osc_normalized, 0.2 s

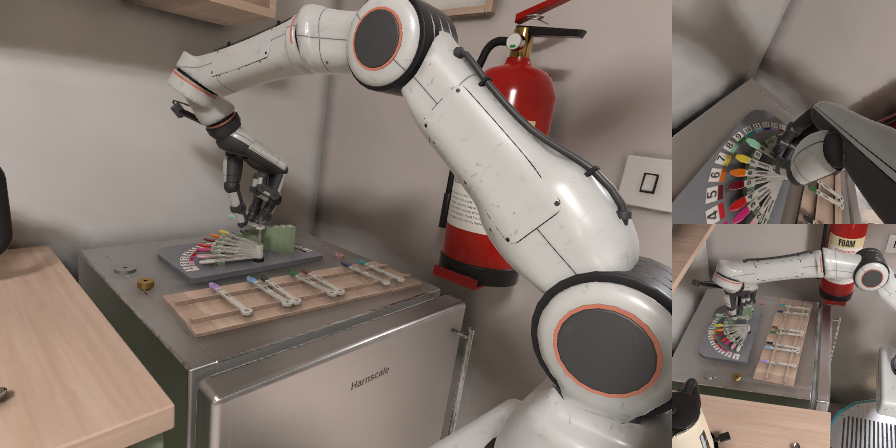R 757 -9 96, 0 1 -100, 7 -100 -1, 5, tips 21 53 177, 34 79 178, 9 79 178, -14 61 79, -31 59 72. Base. Camera -49 430 321, 74 -63 -24, -62 -78 11

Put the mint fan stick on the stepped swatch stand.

[0.002, 0.000, -0.036, 0.000, 0.000, 0.000, 1.00, 0.000, 0.000, 0.000, 0.000, 0.000, 0.000, 0.000, 0.000, 0.000, 0.000, 0.000, 0.000, 0.000, 0.000, 0.000, 0.000, 0.000, 0.000]
